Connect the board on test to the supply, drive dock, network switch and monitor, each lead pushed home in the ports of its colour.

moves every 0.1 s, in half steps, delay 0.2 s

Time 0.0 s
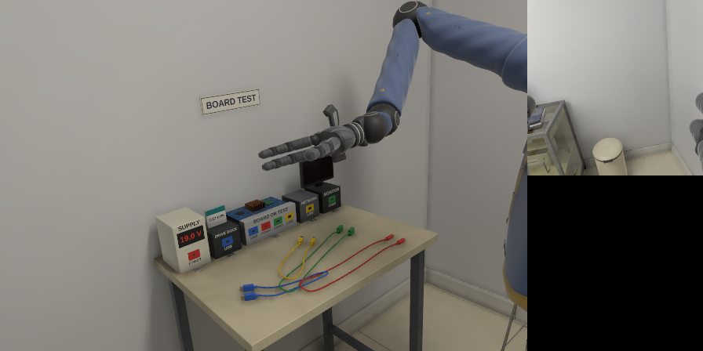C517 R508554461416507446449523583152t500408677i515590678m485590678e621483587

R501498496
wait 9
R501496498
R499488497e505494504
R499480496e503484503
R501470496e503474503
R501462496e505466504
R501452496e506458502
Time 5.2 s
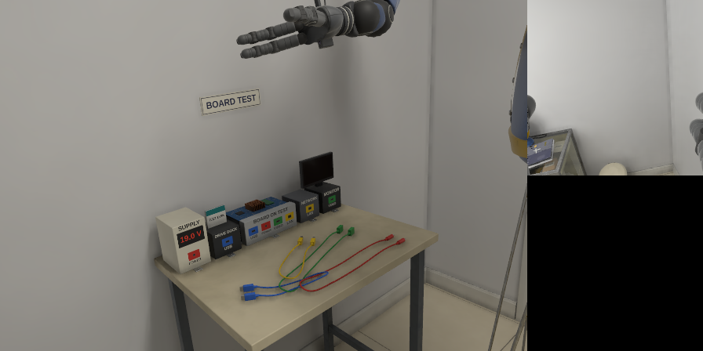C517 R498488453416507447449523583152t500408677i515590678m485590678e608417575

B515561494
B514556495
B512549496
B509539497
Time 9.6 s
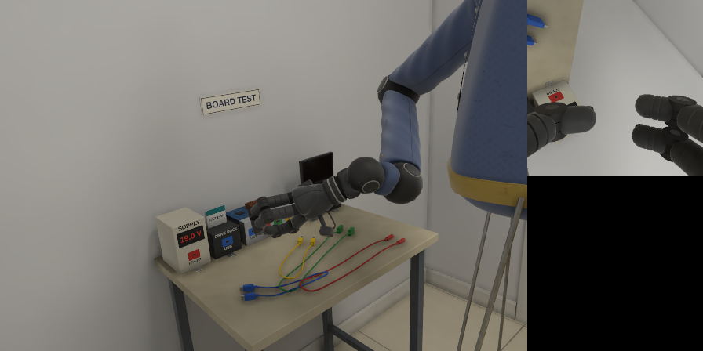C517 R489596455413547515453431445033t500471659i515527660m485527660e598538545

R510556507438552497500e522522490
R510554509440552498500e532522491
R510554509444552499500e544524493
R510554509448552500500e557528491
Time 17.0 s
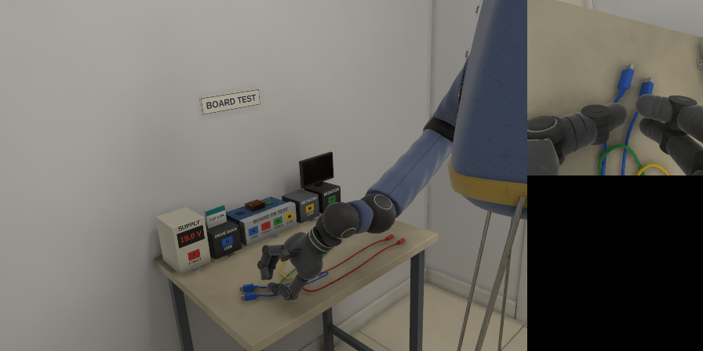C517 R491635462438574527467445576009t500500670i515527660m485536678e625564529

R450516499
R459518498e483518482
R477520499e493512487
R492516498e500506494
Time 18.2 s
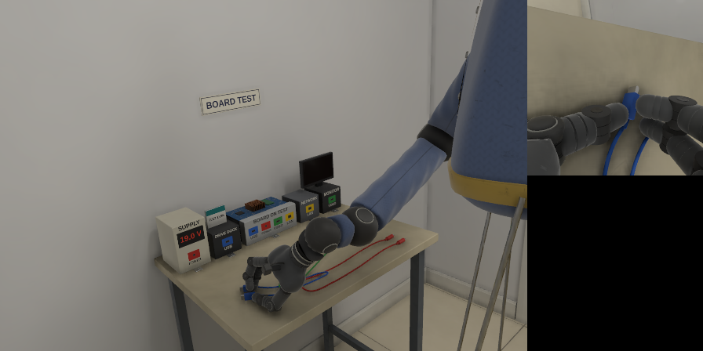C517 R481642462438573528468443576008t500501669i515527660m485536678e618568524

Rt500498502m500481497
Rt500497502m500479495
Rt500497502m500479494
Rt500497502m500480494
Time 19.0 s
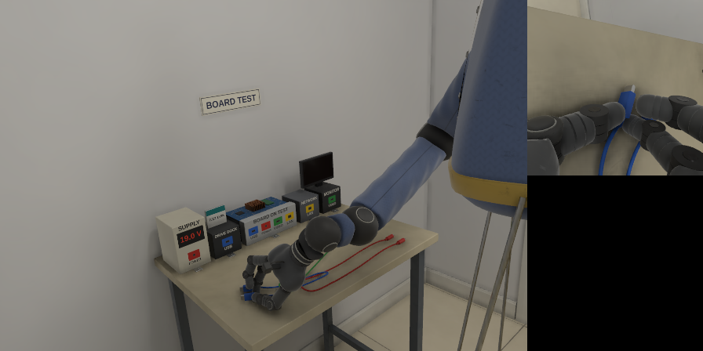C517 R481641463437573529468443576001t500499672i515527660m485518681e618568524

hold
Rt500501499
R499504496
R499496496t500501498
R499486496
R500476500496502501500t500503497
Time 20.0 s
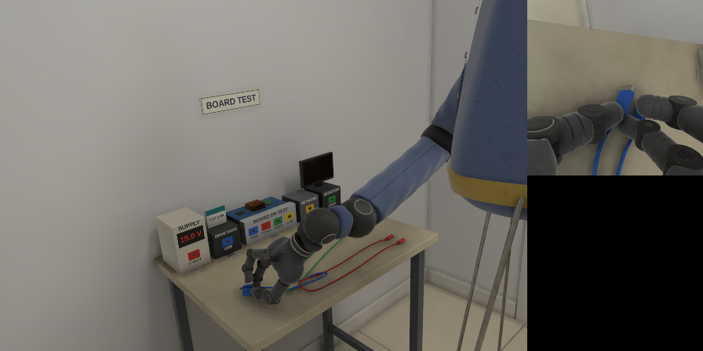C517 R480636464437573526472447580001t500497671i515527660m485512679e624570523

R489474549459522518500t500512495e586518475
R489480555454524521500e574510484
R488486559451526522500e565500493
R486490563449528524500e558496497
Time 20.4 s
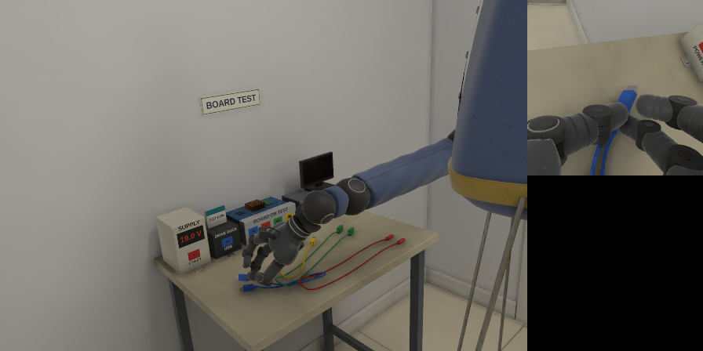C517 R478630474431571516491470595000t500501671i515527660m485513680e640573518

R484488564446528525500e551494497
R486488563445528527500e545494495
R486490563446528525500
R486490563446528525500
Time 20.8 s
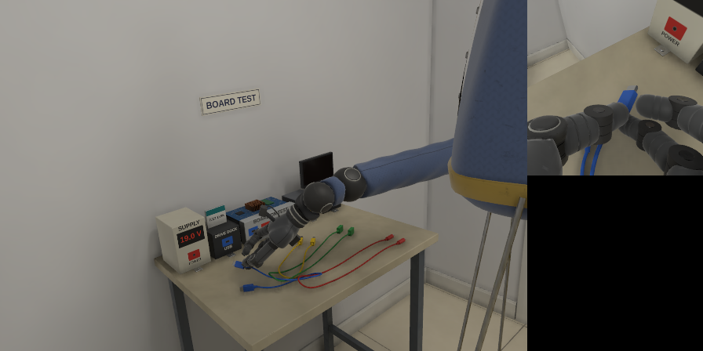C517 R475628487422562504513509599000t500502671i515527660m485513680e650573517

R487490561449528524500
R488492557451528522500
R487494555454526521500e521540440
R489502549458524520500e514560408
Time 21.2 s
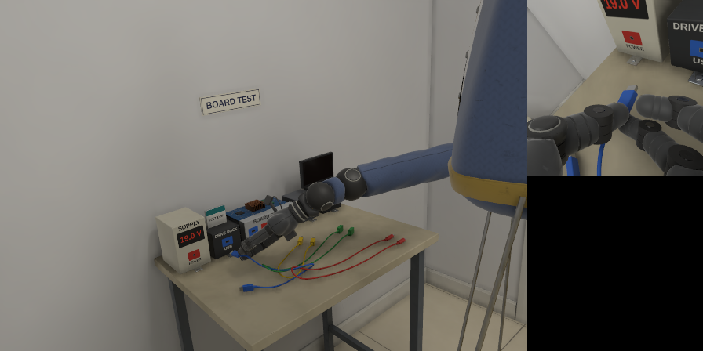C517 R471626501413549499527548584000t500502671i515527660m485513680e656575513

R490510545463522518500e503568396
R490518539470518516500e490558405
R489522534477514512500e482548419
R487524529485510508500e473540433
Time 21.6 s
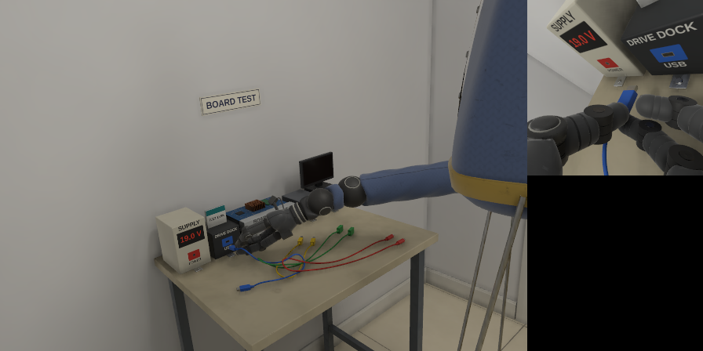C517 R469628511408538500530572562000t500502671i515527660m485513680e657587494

R486524523491506503500e471532445
R493514510e481518467
R497502501500502500500e493506487
hold
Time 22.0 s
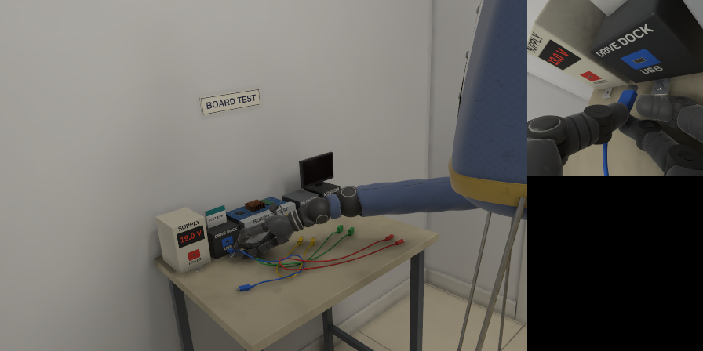C517 R466633516406535501530578555000t500502671i515527660m485513680e652594483

hold
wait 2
R499496497
hold
R499496497
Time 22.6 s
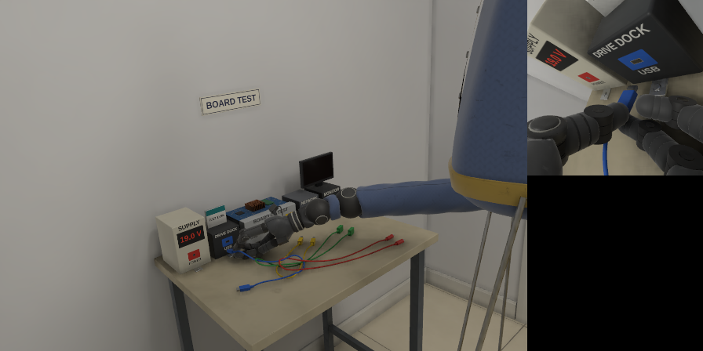C517 R466633516406535502530578555000t500502671i515527660m485513680e652594482

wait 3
R506492502512500502500e502508482
R511488506526500504500e507514464
R513488504530500503500e512510470
R511488504529500501500
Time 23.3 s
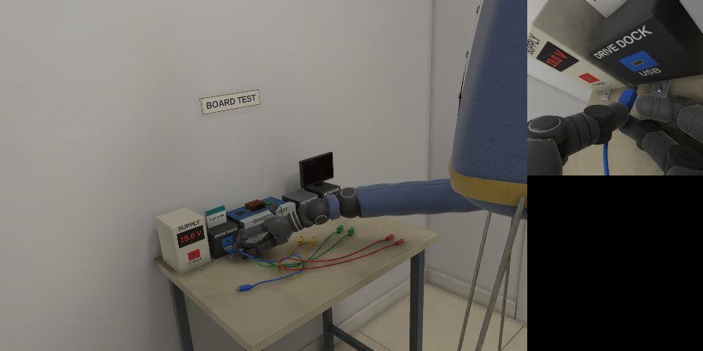C517 R467632517406534504530575559000t500502671i515527660m485513680e653595479

R507490504518502502500
R504496501508502500500
R501500498
hold
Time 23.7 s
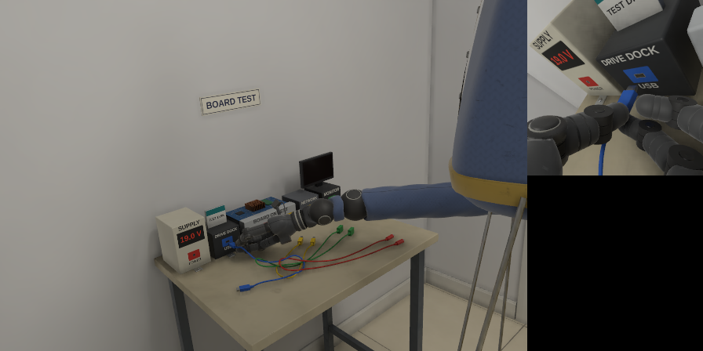C517 R469631518406532510529565570000t500502671i515527660m485513680e655596477

hold
hold
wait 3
R499496502500498500500
R496496507
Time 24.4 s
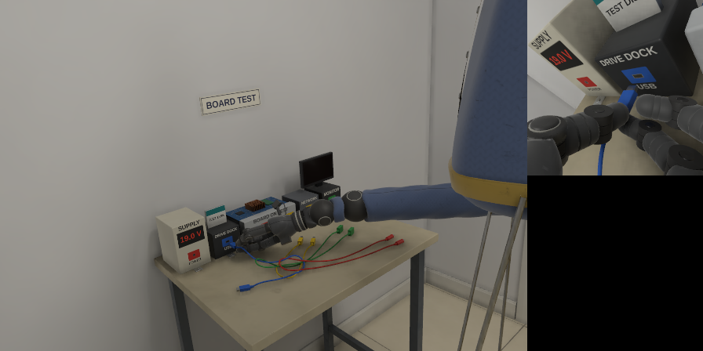C517 R469631518406532510529564571000t500502671i515527660m485513680e655596477

R493496510500498500500
R491496510
R493494508
R494496505
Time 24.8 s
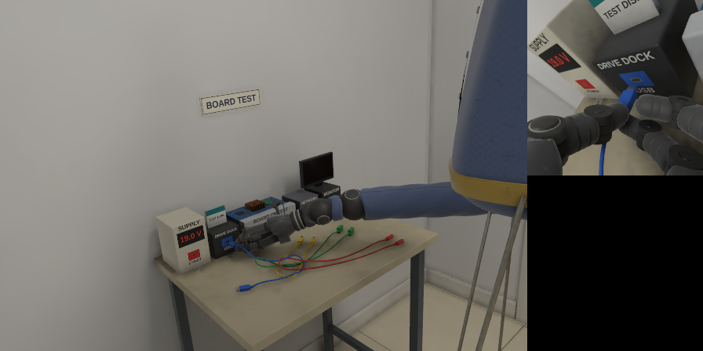C517 R467631520406532509528565571000t500502671i515527660m485513680e653595479

R496498505
R496498505
R496496505t500498498
R494496506t500497497
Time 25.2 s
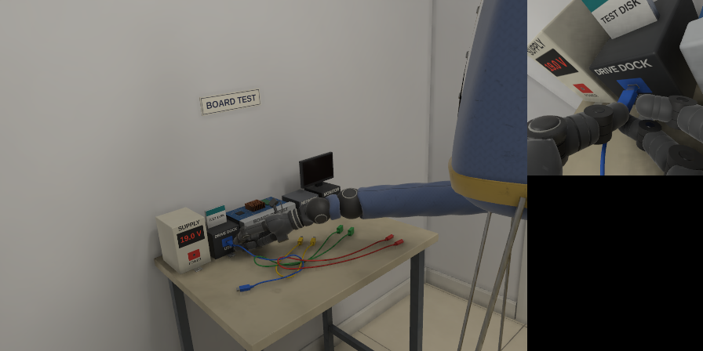C517 R466631522406532508528565571000t500502671i515527660m485513680e652595480

Rt500497498
hold
Rt500503499
Rt500504499
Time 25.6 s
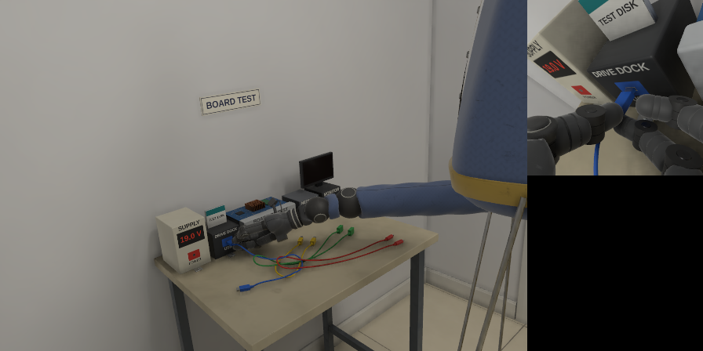C517 R466631523406532508528565571000t500495670i515527660m485508678e651595480

hold
R495496503
R492496506
R491494508
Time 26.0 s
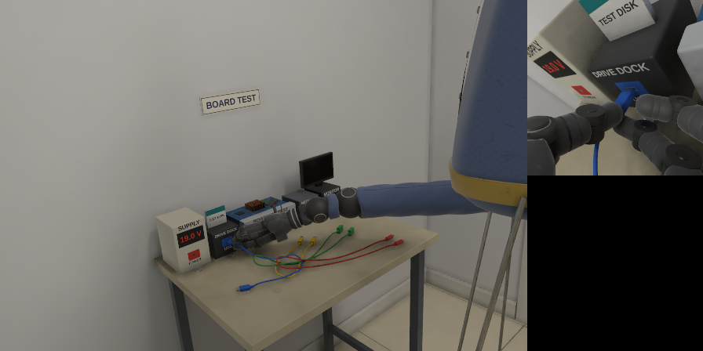C517 R466631522406532508528565571000t500496670i515527660m485508678e651595480

R490494512
R488494513
R485494514
R484492518
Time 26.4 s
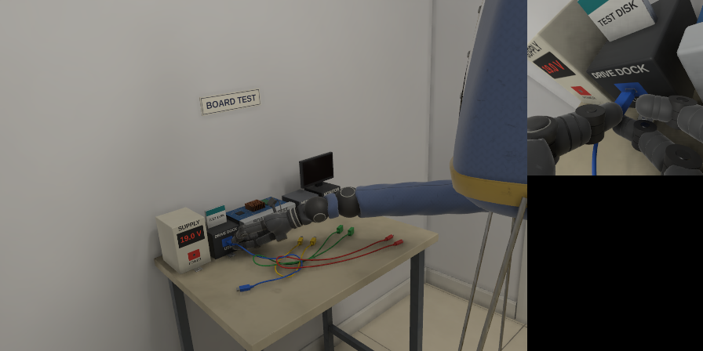C517 R465631523406532508528565571000t500495670i515527660m485507677e650595481

R483492520
hold
hold
hold
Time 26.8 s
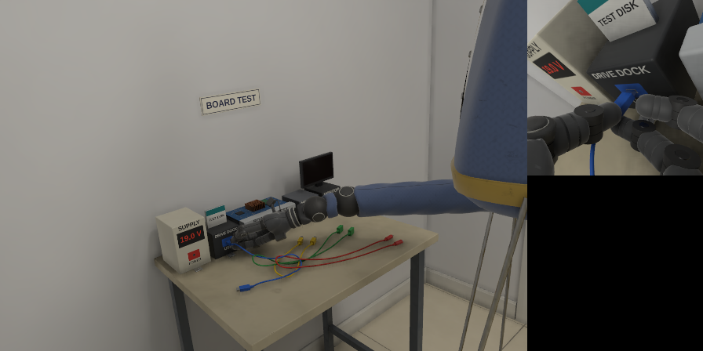C517 R465631523406533507528565570000t500494670i515527660m485506677e649595481

R483492522
R480492525
hold
hold
hold
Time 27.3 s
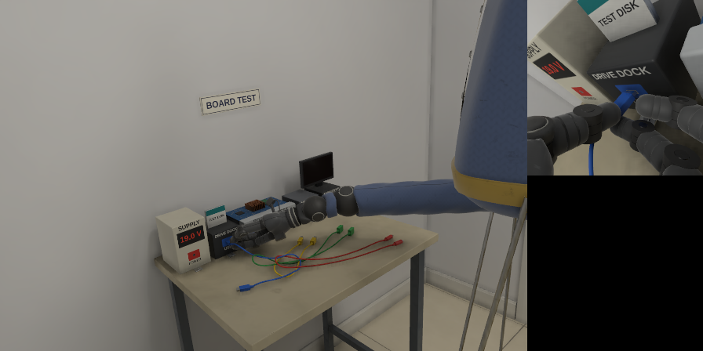C517 R465631523406533507528565570000t500494670i515527660m485504676e649595481

hold
R492492512
R500492500e508498500
R501492498e508498500
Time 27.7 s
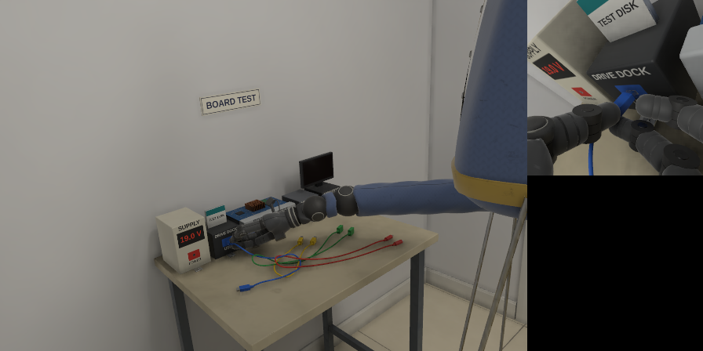C517 R465631523406533507528565570000t500494670i515527660m485504676e649595481

hold
hold
hold
hold
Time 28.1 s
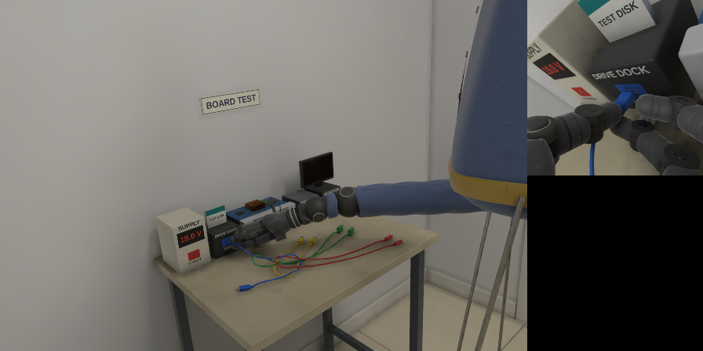C517 R465630523406532508528565571000t500495671i515527660m485505677e651595481

Rt500499500m500506502
Rt500499500m500517501
Rt500500501m500514498
Rt500500501m500513498
Rm500517500
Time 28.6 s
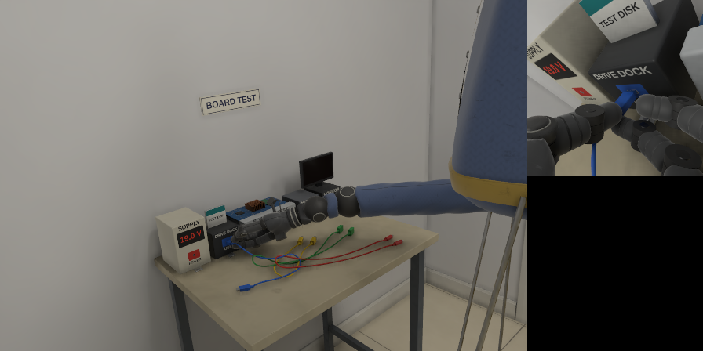C517 R465630523406532508528565571000t500496670i515527660m485509675e651595481

Rm500523503
Rm500522504
Rm500510503
Rm500500501
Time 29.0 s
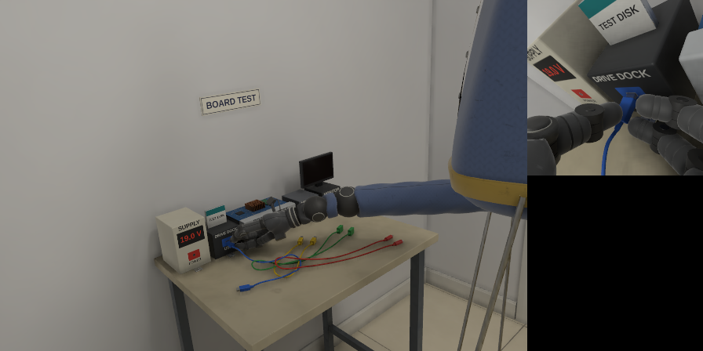C517 R465630523406532509528565571014t500495671i515527660m485537677e650595481

R501498498
hold
hold
R509496499
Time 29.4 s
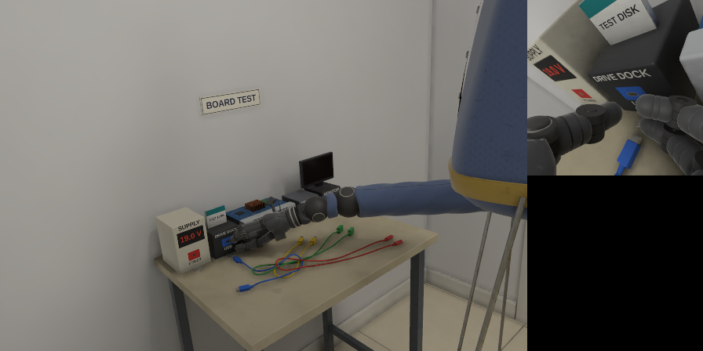C517 R465630523406532509528565571014t500495671i515527660m485537678e650595481

R518496497
R526494498
R526488498
R527478494
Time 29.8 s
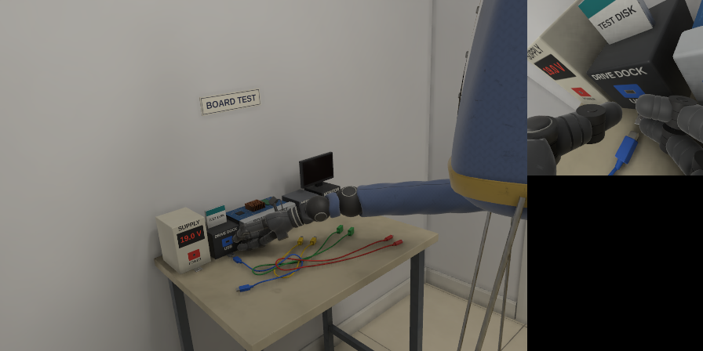C517 R468630523406532509528565571014t500495671i515527660m485537678e653594481

R525470487
R520466475
R512464462
R503468451
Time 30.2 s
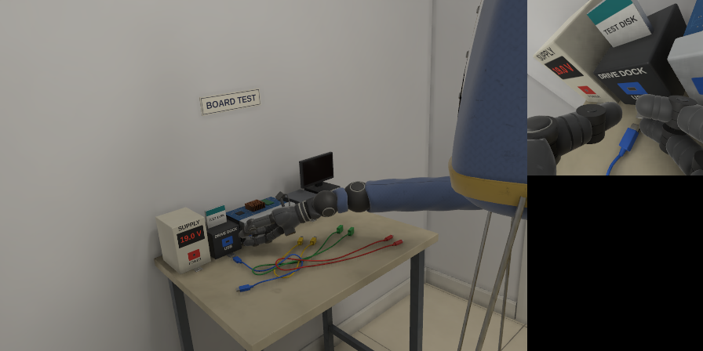C517 R473625521406532509529565571014t500495671i515527660m485537678e659593480

R497476449
R497488463
Re503498503
hold
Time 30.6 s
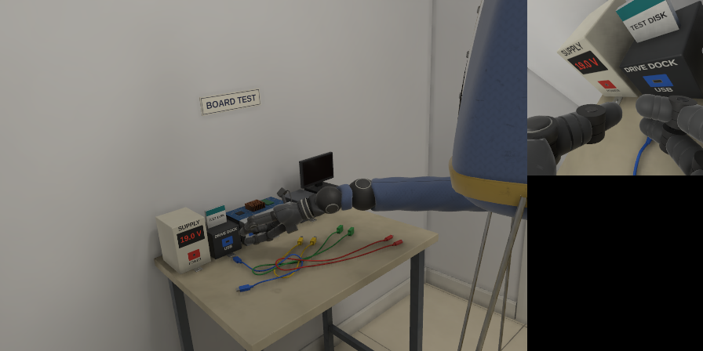C517 R473620512406532509529564571014t500495671i515527660m485537678e661595476

hold
R507496483513492492500
R517496467526486483500
R521498459534484479500
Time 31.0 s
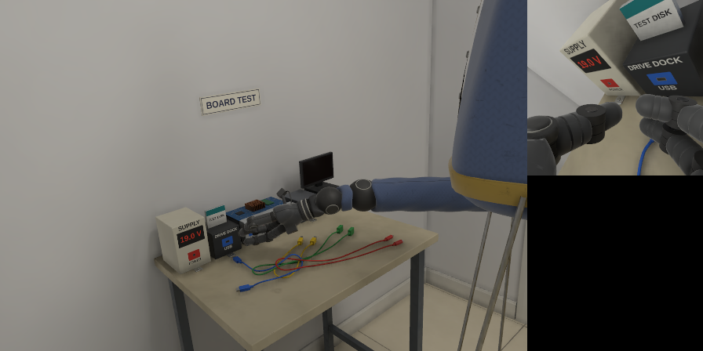C517 R474620511406534508528562573014t500495671i515527660m485537678e662594478

R521502454536482478500
R521504452539480475500
R524508449542478473500
R526510445546476473500e506480540
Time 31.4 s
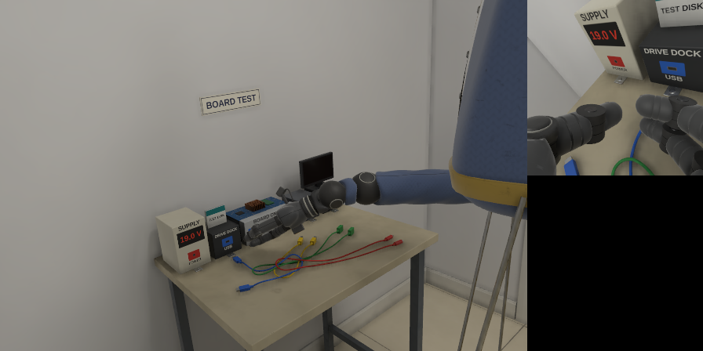C517 R478621502412546507526535590014t500495671i515527660m485537678e665590484

R527510441549474469500e501482538
R528510438550474468500e495486530
R531510436550474468500e491492522
R530508438552474468500e486494519
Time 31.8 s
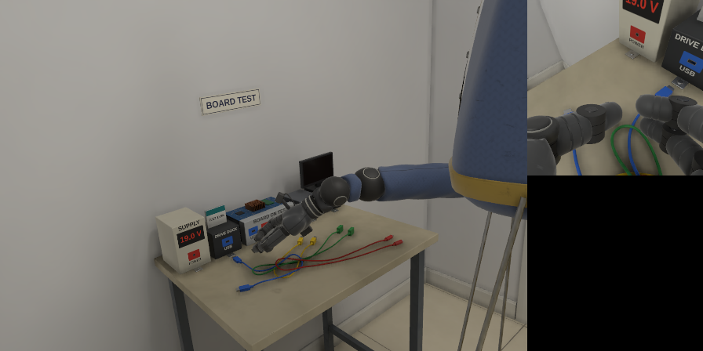C517 R485624491421561511512497599014t500495671i515527660m485537678e665587490

R527506439549476469500e479496521
R524506445544478472500e473492525
R522510450541480475500e463490537
R517514459534484479500e453486542
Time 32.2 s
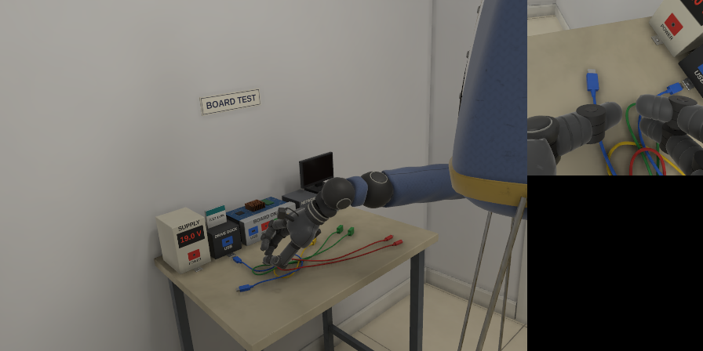C517 R491627479433571522491463592014t500495671i515527660m485537678e661586495

R511520466529486482500
R501522475521490488500
R495524482513494492500
R495514488508498494500
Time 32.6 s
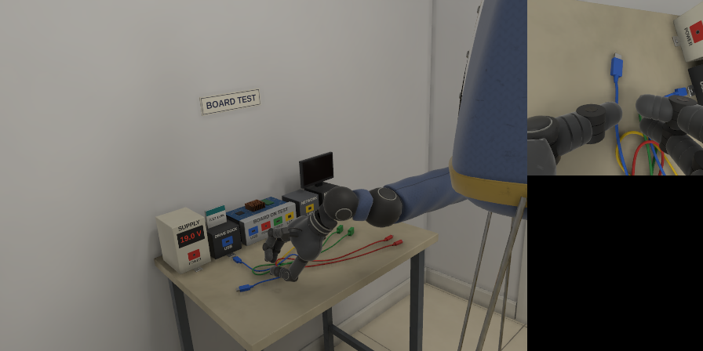C517 R494631473439573530476447581014t500495671i515527660m485537678e651583503

R498504493
R499498496500500500500
hold
hold
